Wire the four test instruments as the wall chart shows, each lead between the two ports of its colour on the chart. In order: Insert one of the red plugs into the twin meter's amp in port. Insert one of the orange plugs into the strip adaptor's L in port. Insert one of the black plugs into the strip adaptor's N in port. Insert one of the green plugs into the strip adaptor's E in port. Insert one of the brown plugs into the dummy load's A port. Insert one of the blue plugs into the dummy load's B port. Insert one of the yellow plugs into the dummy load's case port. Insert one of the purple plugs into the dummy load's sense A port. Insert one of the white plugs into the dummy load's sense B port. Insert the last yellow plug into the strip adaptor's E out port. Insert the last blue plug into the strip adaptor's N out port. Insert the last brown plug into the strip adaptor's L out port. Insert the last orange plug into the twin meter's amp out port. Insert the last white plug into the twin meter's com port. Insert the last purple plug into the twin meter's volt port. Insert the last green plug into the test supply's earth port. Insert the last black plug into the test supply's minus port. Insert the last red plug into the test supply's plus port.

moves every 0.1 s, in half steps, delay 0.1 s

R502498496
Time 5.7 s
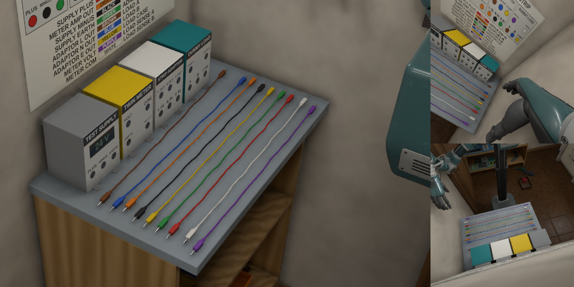C540 R577687624500600499413501549096t515488623i521606624m504606625r487607622l472604602e649694583

B501501505
B504505519
B508511538
B512515554
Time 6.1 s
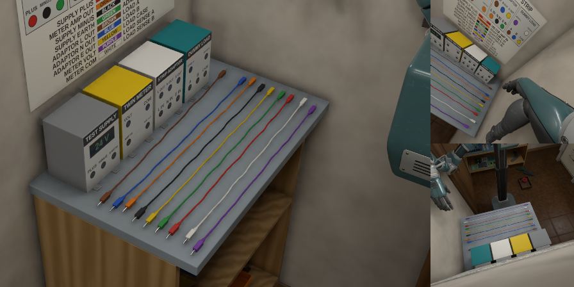C540 R568687622500600499410500544096t515488623i521606624m504606625r487607622l472604602e641694584

B514518564
B515519566
B514518562
B511514551
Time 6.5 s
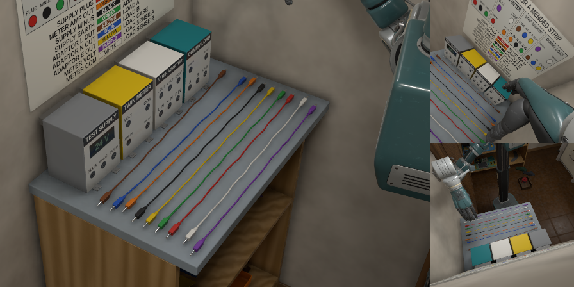C540 R535687608501600499404501529096t515488623i521606624m504606625r487607622l472604602e618694584

R506498499 B507509535
B503504516
hold
hold
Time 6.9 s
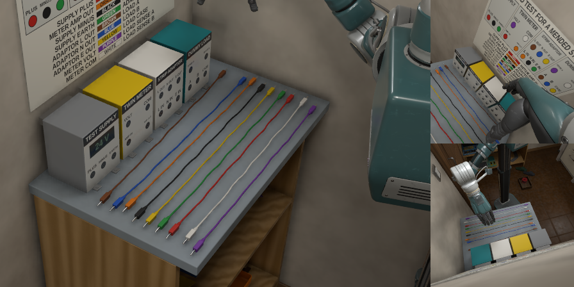C540 R519687599501600499402501521096t515488623i521606624m504606625r487607622l472604602e601694581

hold
hold
hold
hold
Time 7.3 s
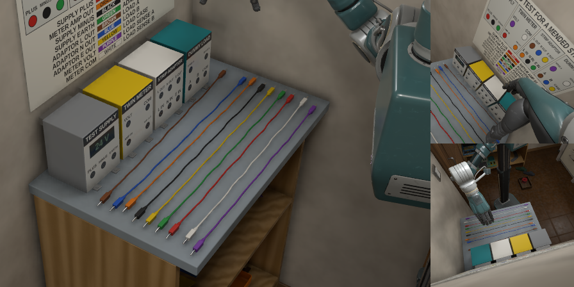C540 R520687600501600499402501521096t515488623i521606624m504606625r487607622l472604602e601694582

hold
hold
hold
hold
Rm500499500
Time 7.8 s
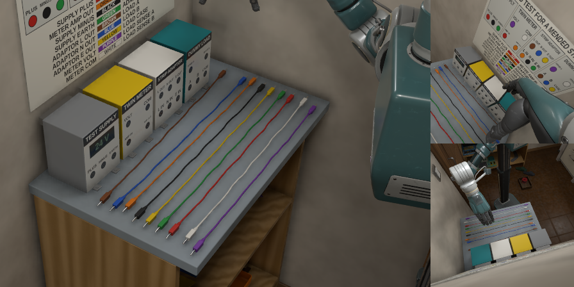C540 R520687600501600499402501521096t515488623i521606624m504606625r487607622l472604602e601694582

Ri498500500m500488501r500494501l500499500
Ri496500500m500457488r500467498l502482507
Ri495500500m501443464r502439474l505451500
Rm502458455r502446453l507438474
Ri498500500m502482467r504472453l505458454
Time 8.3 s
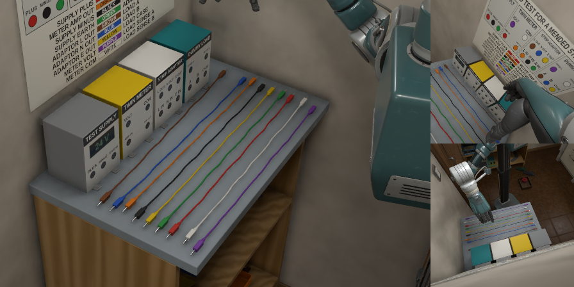C540 R520687599501600499402501521080t515488623i517606624m504561611r486568617l473581609e601694582

Rr502494474l503486462
Rm500498493r500499492l500501483
Rr500500495l501501494
R510504502t500505501i500495501m500500497
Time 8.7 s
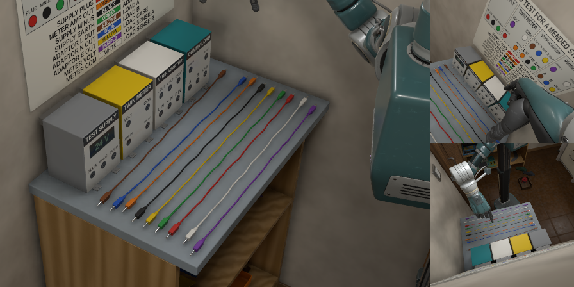C540 R520687599501600499402501521072t515488623i515605624m506544577r490540570l478539563e601694582

R525518511t500510502i500490502l500500498
R538534520504502498500t500512501i500488501l500500499
R547546525510504498500t500513500i500487500
R552554527516506497500t500510500i500489500
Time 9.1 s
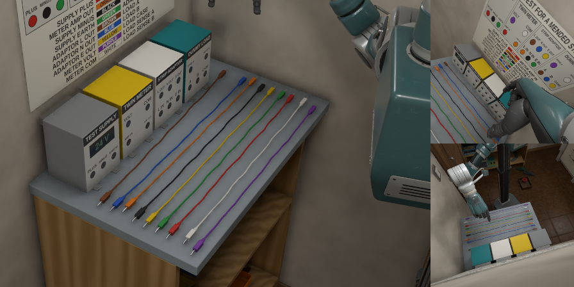C540 R524691602501600500402501521057t515497625i515595626m506544574r490540567l479539560e604697579

R551560525520508495500t500511500i500488500
R547564525522508494500t500512500i500488500
R543566522523510494500t500511500i500488500
R543568522525510493500t500509500i500488500
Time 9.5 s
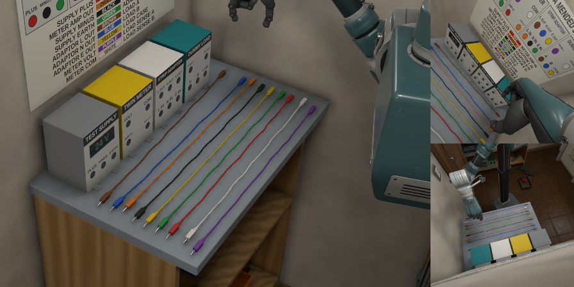C540 R534703609504599513403500526035t515512625i515579626m506544574r490540567l479539560e613706570

R540568521525510493500t500509500i500488500
R540568521525510493500t500509500i500495500
R540570519526512490500t500511500i500494500
R540570519526512490500t501508498i501490497m500500499r500500499l500500499
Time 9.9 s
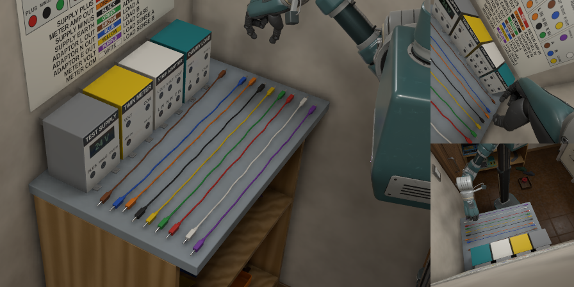C540 R544719615511594531406500534015t515525625i516566626m506543574r490540567l479539560e624714557

R538572520526510490500t500501500i500498500m499500500l500500499
R536572521526510490500t500502499i500498499m499500500
R536574521524510491500t501517495i502485495m500500498r500501498l500500499
R535574519524510491500t499500500i499501500m501500500r500501500l500500501
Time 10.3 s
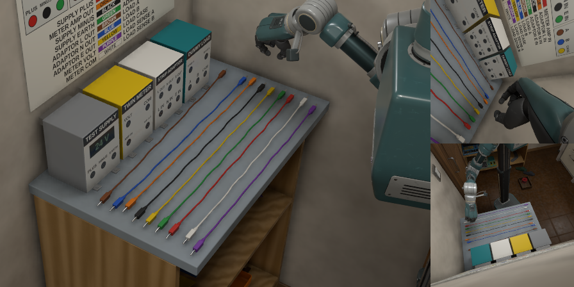C540 R552732620519587545408500540008t515530624i516561625m506543574r490540566l479539559e629717548

R535574519522510490500t500503500i500499500l501500500
R533574518522510490500t499493502i498510503r500500501l500500501
R531576519520510491500t500496501
R524574513516508492500
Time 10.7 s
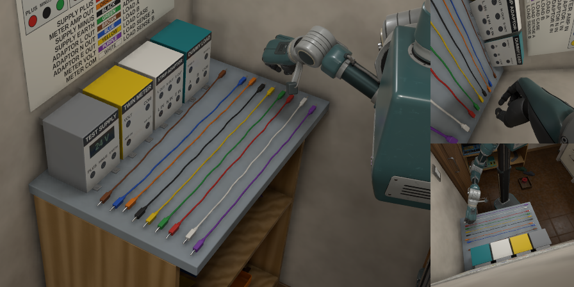C540 R559747625529577557412499547001t515535623i516558624m507544574r490541566l479539559e631722537

R518566510513504494500
R513556505508502494500
R509544505504502498500
R505530502
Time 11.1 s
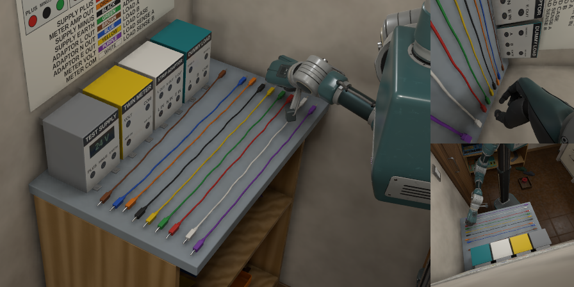C540 R564761628535570562413499550007t515531624i515562625m507544574r490540566l478539560e628726530

R503516501
hold
R501500497
hold
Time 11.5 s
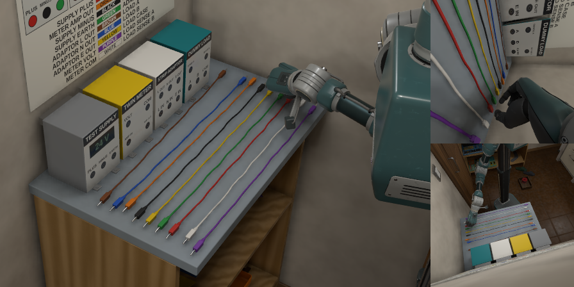C540 R565766628535570562414498550007t515531624i515562625m507544574r490540566l478539560e627726529

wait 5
R500496496
hold
hold
hold
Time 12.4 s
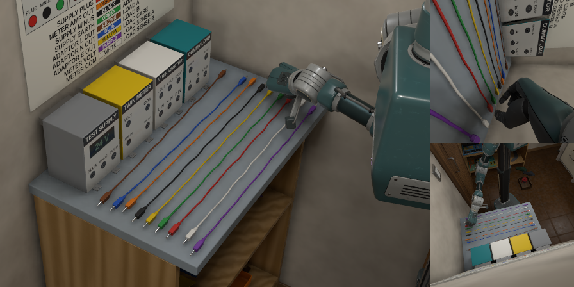C540 R565765628535570562414498550007t515531624i515562625m507544574r490540566l478539560e628726529

R500502500
R499506498
R499510498
R501512497
R501510497
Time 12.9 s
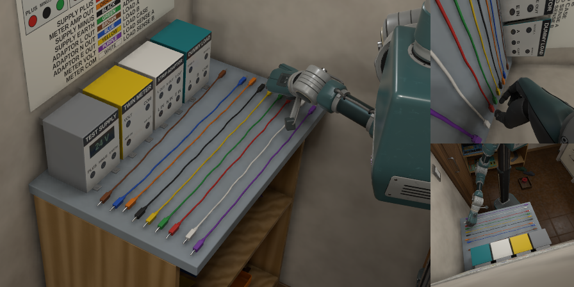C540 R565767628535570562414498550007t515531624i515562625m507544574r490540566l478539560e627727528

R499510498
R499510498
R499512498
R499512498
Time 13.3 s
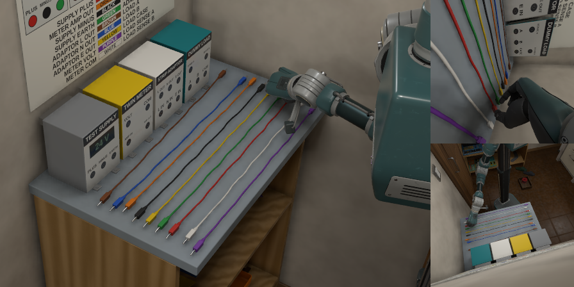C540 R565770628535570562414498550007t515531624i515562625m507544574r490540566l478539560e626727528

R499510498
R501510497
R501510497
R501512497
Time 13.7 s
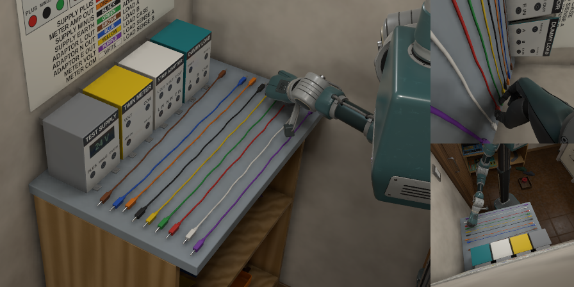C540 R565772628535570562414498550007t515531624i515562625m507544574r490540566l478539560e626728527

R499512498
R498510496
R501498497
hold
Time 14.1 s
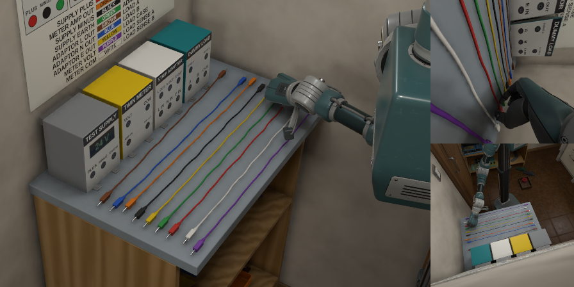C540 R565773628535570563414498550007t514531624i515562625m507544574r490540566l478539560e625728527

hold
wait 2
Rt501501501
R501498502
R507496510
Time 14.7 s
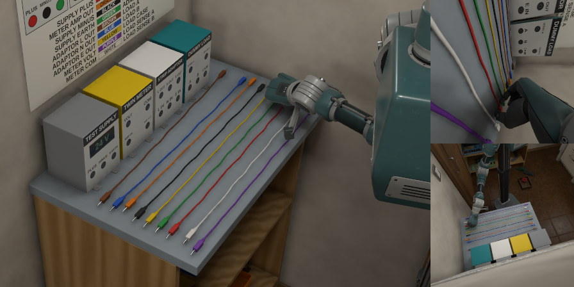C540 R565773628535570562414498550007t514531624i515562625m507544574r490540566l478539560e625728527

R513494518
R513496518
R509498514
R504502505t500499499
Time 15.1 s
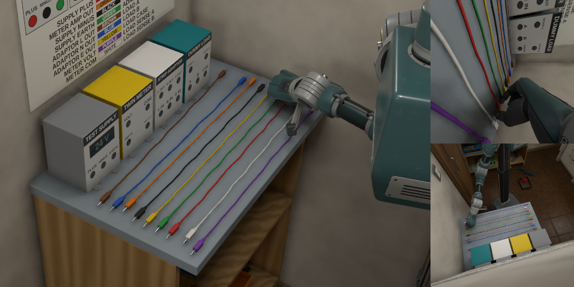C540 R567773631535570562414498550006t515532625i515562625m507544574r490540566l478539560e626727530

hold
R499500498
Rt500501500i500499500
Rt500504500i501495500
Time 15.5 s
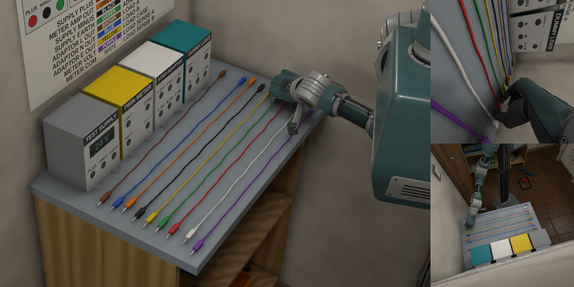C540 R567773632535570562414498550007t515531624i515562625m507544574r490540566l478539560e626726530

hold
Rt500504500i501495500
Rt500504500i500495500
Rt500503499i500496499
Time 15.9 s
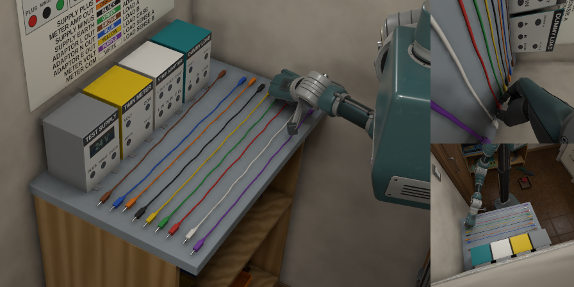C540 R567773632535570562414498550001t515534624i516558626m507544574r490540566l478539560e626726530

Rt501509497i502490496m500500498r500500498l501500498
Rt502514495i503485494m500500497r500500497
Rt501515495m500500497l501500497
Rt501515495i502485494m500500497r500500497
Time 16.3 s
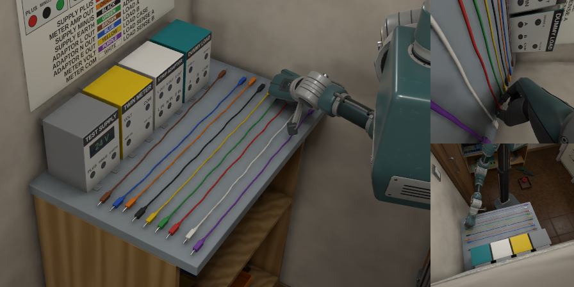C540 R567773632535570562414498550000t515536624i517556625m507544572r490540564l479539558e626726530

Rm500500497r500500497l501500497
Rt502515495m500500497r500500497
Rm500500497r500500497l500500498
Rm500500497r500500497l500500498
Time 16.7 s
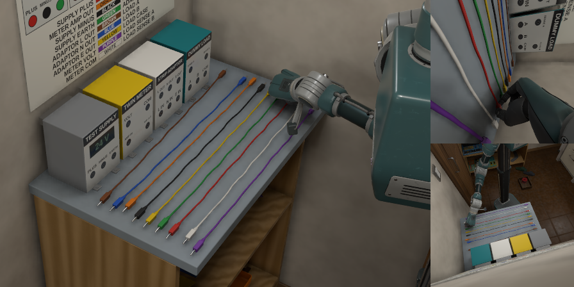C540 R567773632535570562414498550000t515536624i516556625m507544568r490540560l479539555e626726530

R500470496
R503434492497498499500m500500497r500501498l500501498
R503400483493496499500
R505384472487494495500
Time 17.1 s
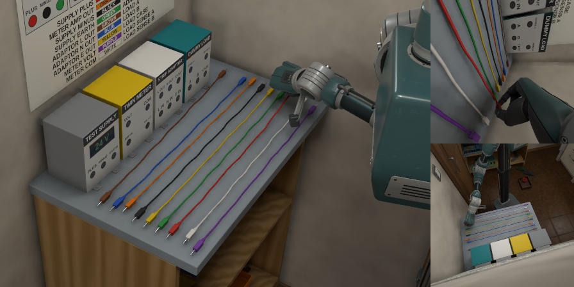C540 R568762631534571561413500549000t515536624i516556625m507544564r491541557l479540552e632723533

R504374465482492495500m500501498r499501499l500501499
R502370462480492494500
R494374454479490492500
R481380445478488490500t503515495r500502499l500501500
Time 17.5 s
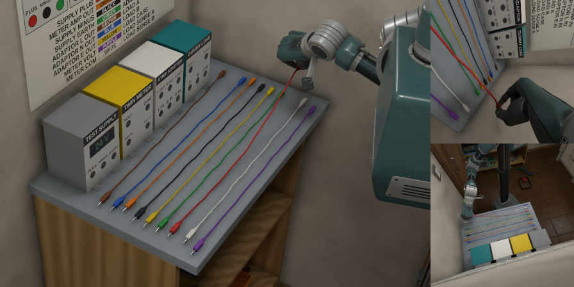C540 R568739624534577555411508544000t515536624i516556625m507545563r490542556l478541551e639715541

R462394432480486489500
R443412423480486489500
R426434415482482490500
R414452410484478490500
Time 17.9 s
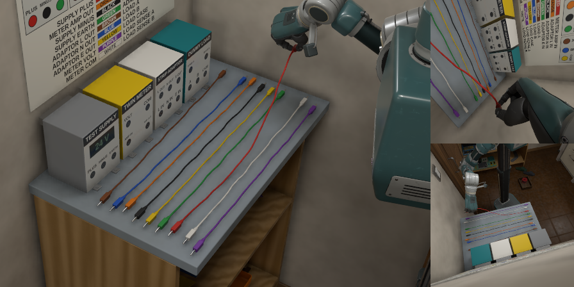C540 R559719610534581547408520533000t515536624i516556625m507545562r490543556l478542551e637708555

R406470407489474490500
R403482408492470493500
R401494409495464494500
R401500409498458496500
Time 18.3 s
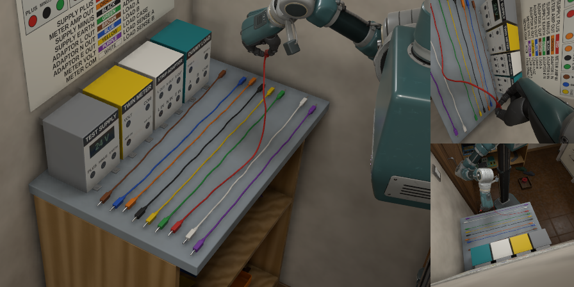C540 R538714589529582549405529508000t515536624i516556625m507545562r490543556l478542551e619700573

R400512412502452499500
R401522414505448502500
R405538418506446504500
R408552424508444507500
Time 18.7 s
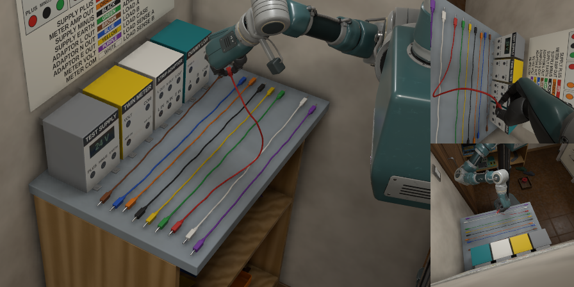C540 R517718572510580559408530476000t515536624i516556625m507545562r490543556l478542551e605697579

R415574435508442512500
R423590447507440515500e504532476
R437606463507440515500
R447616476506442517500
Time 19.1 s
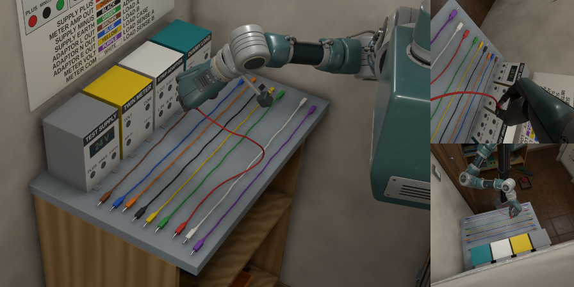C540 R500736561479576561423526442000t515536624i516556625m507545562r490543556l478542551e602704575

R451622485506446517500
R451620489503452516500
R445598501501462513500
R440572514500472509500
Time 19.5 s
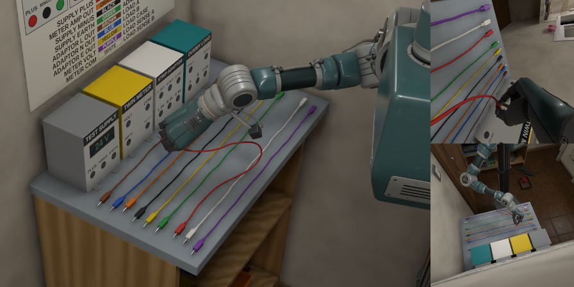C540 R491757559455572553442521421000t515536624i516556625m507545562r490543556l478542551e603705573

R442538522501484506500
R450514525500494504500
R468500517
R485498507
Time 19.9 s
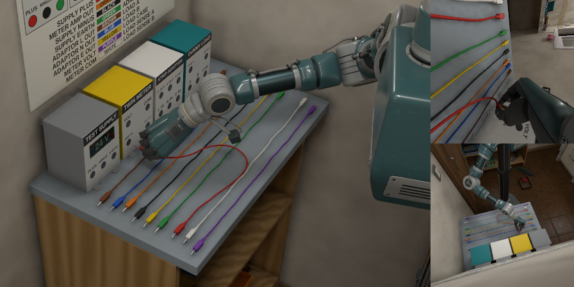C540 R479765564448570548449519416000t515536624i516556625m507545562r490543556l478542551e594705574

hold
hold
R501500497
hold
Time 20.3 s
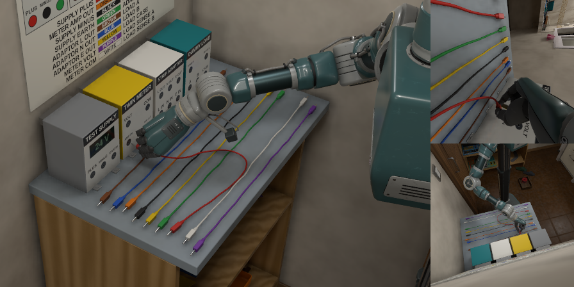C540 R478765564447570548449519416000t515536624i516556625m507545562r490543556l478542551e592704574

hold
hold
R505500502501498497500
R504502505501496497500
R498502505
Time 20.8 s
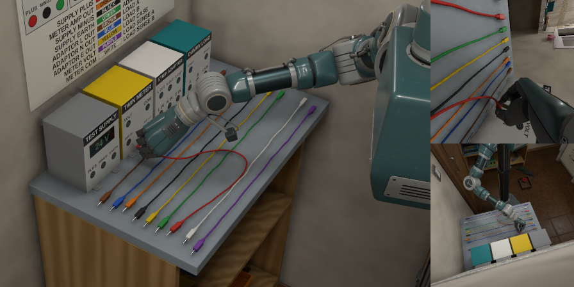C540 R479765565448571547450520415000t515536624i516556625m507545562r490543556l478542551e591704575

R493500503
R491498504
R493498503
R493498503
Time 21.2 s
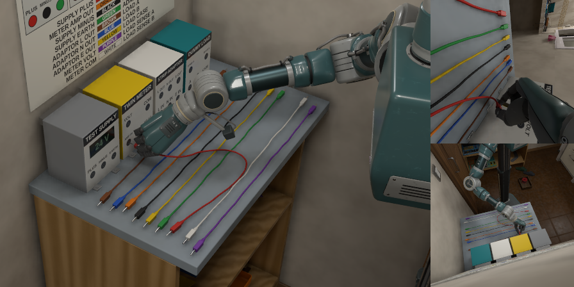C540 R477765566447571547451520415000t515536624i516556625m507545562r490543556l478542551e590703575

R494498501
hold
hold
R500498500
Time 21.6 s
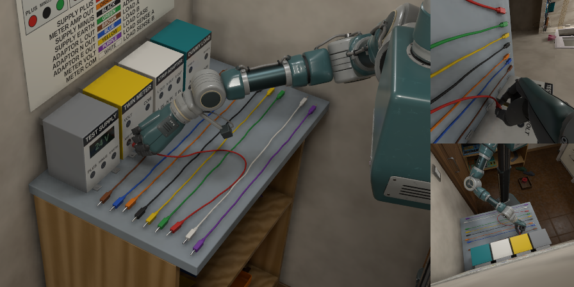C540 R476765567447571547451520415000t516536624i516556625m507545562r490543556l478542551e589703575

R495498503t502524490i504478490m500500501r500500501
R490496507t503530486i506472485
R485496511t503530486i505471485
R481494515t503530486i505470484r500500499
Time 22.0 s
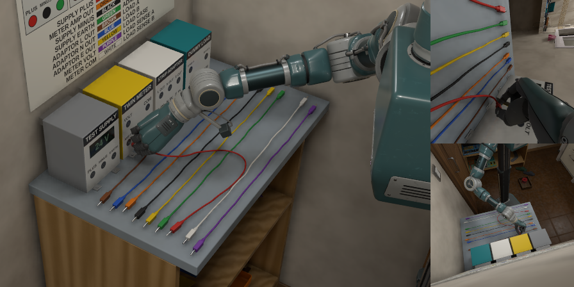C540 R475765568447571547451520415000t515537624i516556625m507545563r490543557l478542551e588703575

R480496514m500500499
R479494516
R479494516
R483496515
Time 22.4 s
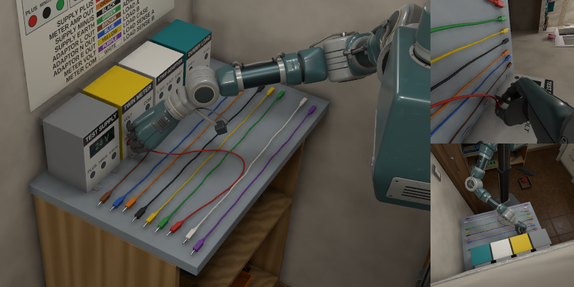C540 R473765569448571547451520415000t517537624i517556625m507545562r490543556l478542551e585703575

hold
hold
R494496505
R504496498t501523491i503476489
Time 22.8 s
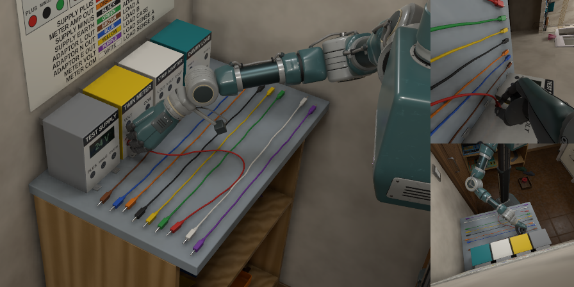C540 R473765569448572547451520415000t517537624i517556625m507545562r490543556l478542551e585703575

R505496497t500508497i501492497
R506490495t501500500i500501500
R515462495499506503500t501499500
R529430500495512504500t501498500i500501500e538484516
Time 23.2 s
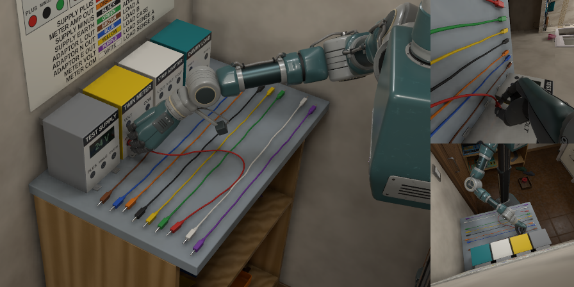C540 R474762568448571548450519416001t517536624i517559626m507545562r490543556l478542551e588702576

R557422524491524509500t500496500i500502499m500500501r500500501l500500501
R579436552486538513500t499495501i499505500m500499505r500498504l501498503
R589456574483548516500t498496501i498504500m500499506r500499503l501497504
R586472582484554518500t498497500i498503500m499500506r500498506l500499504e604502481
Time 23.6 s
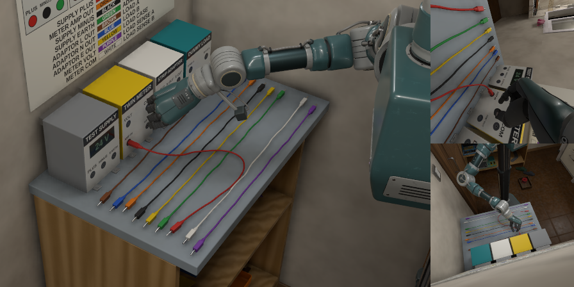C540 R486749576453571552433509426006t517532624i517562625m507544566r490542558l478541553e600698579

R580486587487556519500m499500502r500500504l500500503e594536450
R577496590490558518500t499499500m500500502r500500504l500500503e579562428
R576502593494560516500m500500502r500500502e557574414
R574506594497564512500r500500502l500500502
